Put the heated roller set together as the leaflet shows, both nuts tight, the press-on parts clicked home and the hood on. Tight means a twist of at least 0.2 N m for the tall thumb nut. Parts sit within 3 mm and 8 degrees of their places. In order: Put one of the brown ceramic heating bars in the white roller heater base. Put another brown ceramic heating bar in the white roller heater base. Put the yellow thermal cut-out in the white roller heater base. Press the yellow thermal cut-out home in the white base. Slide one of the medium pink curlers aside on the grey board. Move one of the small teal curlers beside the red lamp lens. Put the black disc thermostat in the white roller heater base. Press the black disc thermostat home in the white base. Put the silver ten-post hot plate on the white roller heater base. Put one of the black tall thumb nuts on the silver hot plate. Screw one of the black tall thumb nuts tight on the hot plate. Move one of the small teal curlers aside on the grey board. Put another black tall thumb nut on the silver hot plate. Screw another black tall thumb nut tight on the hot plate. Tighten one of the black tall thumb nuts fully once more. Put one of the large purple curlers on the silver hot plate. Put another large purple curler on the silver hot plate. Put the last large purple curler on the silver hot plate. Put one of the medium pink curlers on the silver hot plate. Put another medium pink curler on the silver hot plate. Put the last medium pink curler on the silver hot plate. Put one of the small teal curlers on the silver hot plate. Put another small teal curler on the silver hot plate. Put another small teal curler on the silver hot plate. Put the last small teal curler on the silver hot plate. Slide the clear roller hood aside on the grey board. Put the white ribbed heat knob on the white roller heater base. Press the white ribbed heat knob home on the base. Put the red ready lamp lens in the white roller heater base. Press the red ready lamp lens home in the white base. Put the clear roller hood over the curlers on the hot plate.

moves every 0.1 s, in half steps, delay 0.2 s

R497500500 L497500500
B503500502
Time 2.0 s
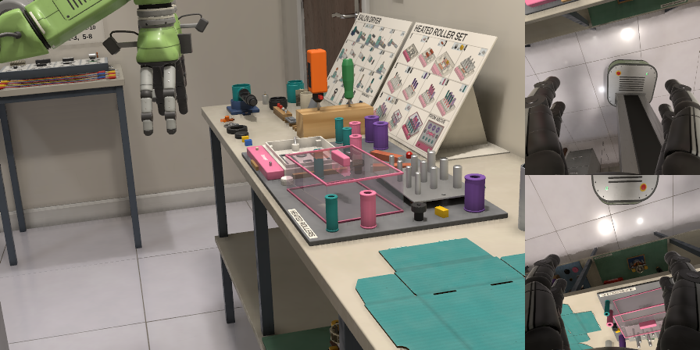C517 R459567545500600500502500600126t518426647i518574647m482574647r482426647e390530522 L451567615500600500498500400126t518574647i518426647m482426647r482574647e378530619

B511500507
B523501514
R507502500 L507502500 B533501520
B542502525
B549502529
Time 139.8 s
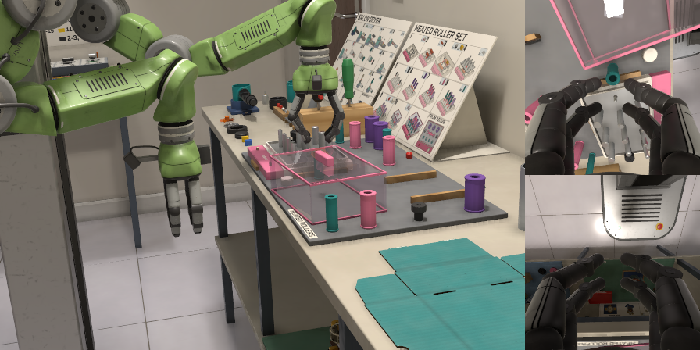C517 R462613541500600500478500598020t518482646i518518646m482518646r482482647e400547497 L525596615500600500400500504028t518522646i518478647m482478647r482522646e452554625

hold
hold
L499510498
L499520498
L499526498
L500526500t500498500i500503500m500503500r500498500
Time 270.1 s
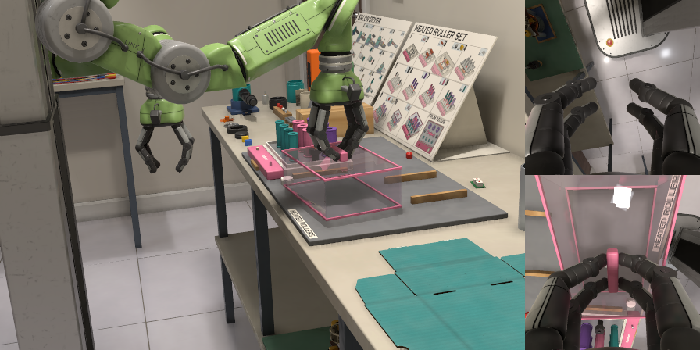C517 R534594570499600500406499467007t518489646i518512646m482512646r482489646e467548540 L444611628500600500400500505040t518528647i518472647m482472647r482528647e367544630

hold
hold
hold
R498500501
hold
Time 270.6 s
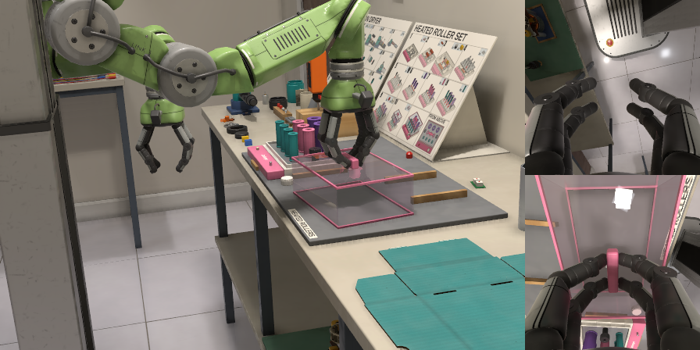C517 R536596569500600500406500467007t518489646i518512646m482512646r482489646e467549539 L443611628500600500400500505040t518528647i518472647m482472647r482528647e367544630

hold
R500502500t500518491i500474486m500473486r500527486
Rt500506497i500491496m500490496r500510496
Rt500499500i500501500m500501500r500499500
Rt500499500r500499500
R499504498t500498500i500501500m500501500r500498500
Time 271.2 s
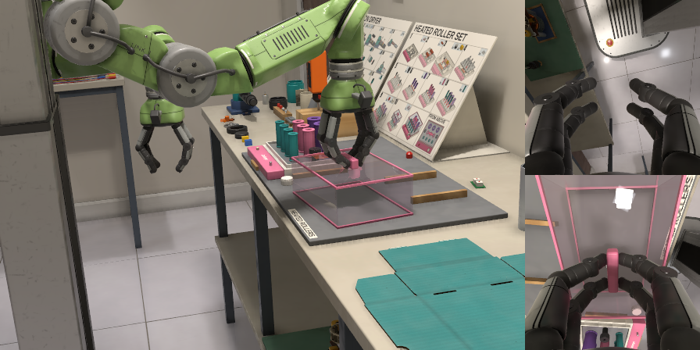C517 R536596569500600500406500467010t518488646i518514646m482513646r482488646e467549540 L443611628500600500400500505040t518528647i518472647m482472647r482528647e367544630

Rt500498500i500501500m500501500r500498500
Rt500498500i500502500m500502500r500498500
Rr500498500
R500500500t500498500i500503500m500504500r500497500
R498486501t500490500i500510500m500511500r500489500
R494468505497502500500
R474454526492514499500t500494500i500506500m500505500r500494500
R455450550485526496500i500501501
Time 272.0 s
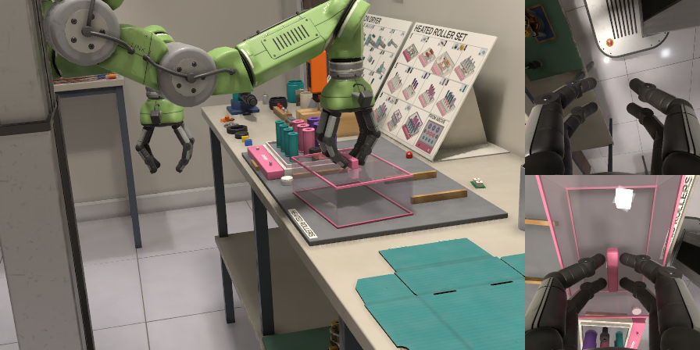C517 R536594569500600500405500468025t518479646i518521646m482521646r482480646e467547540 L444611628500600500400500505040t518528647i518472647m482472647r482528647e367544630

R439468569478536496500
R430490580473544497500e498472536
R428506584473546500500e508470549 Le500500500
R431518582474546501500e518460559 Le500502500
R437538573474544504500
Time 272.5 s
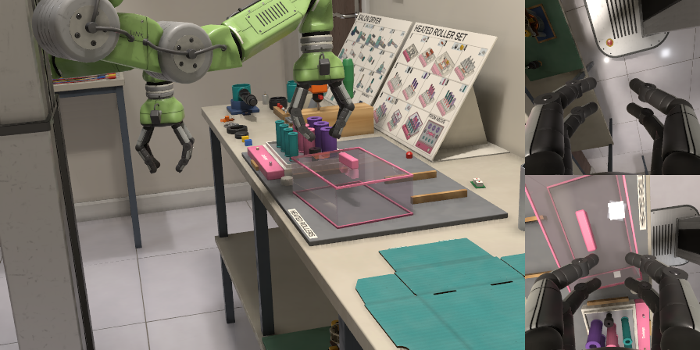C517 R523586583501599484400500493032t518476646i518524647m482524646r482476646e465540545 L443611628500600500400500505040t518528647i518472647m482472647r482528647e367544631

R446556561479538505500
R465568540488524504500
R483570517497512502500
R495554504501504502500
R499534498
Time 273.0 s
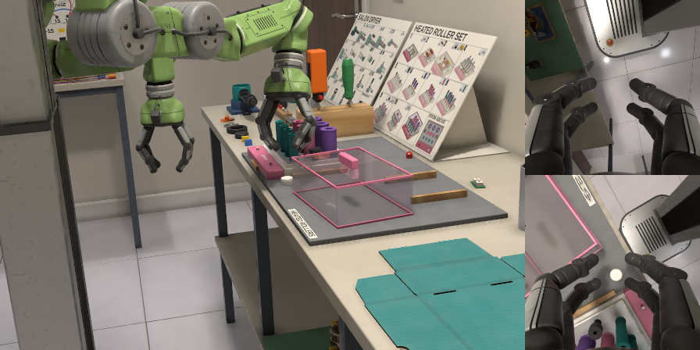C517 R508598601490593464404501529032t518476646i518524647m482524646r482476646e470534560 L444611628500600500400500505040t518528647i518472647m482472647r482528647e367544631

R500516497
hold
hold
R499500498
R499502498
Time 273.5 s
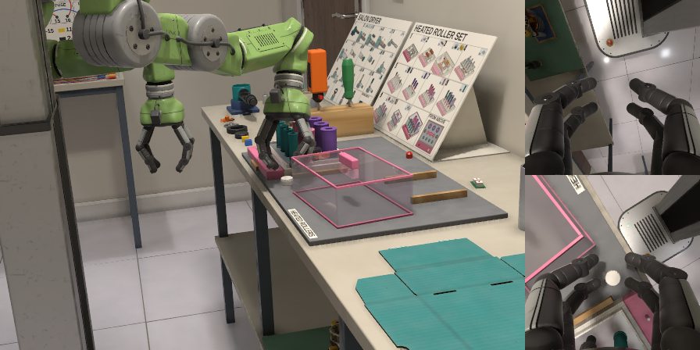C517 R507606601489593464405500530032t518476646i518524647m482524646r482476646e470539561 L443611628500600500400500505040t518528647i518472647m482472647r482528647e367544630

R499510498
R500520497
R502526499
R502526499t500502501i500496500m500498501r500502501
R499520498t500504501i500494500m500496501r500504501
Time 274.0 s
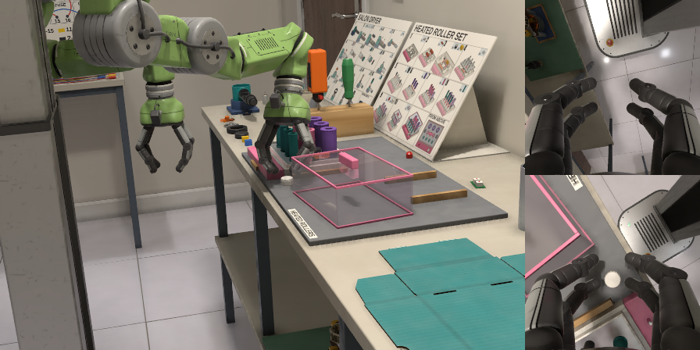C517 R507609601489593464405500530032t518476646i518524647m482524646r482476646e470540561 L443611628500600500400500505040t518528647i518472647m482472647r482528647e367544630

R499512498t500504500m500496500r500504500
Ri500499500
R499502498t500507498i500490497m500489497r500510497
Rt500514495i500481492m500480493r500520493
Rt500518492i500473487m500472488r500527488
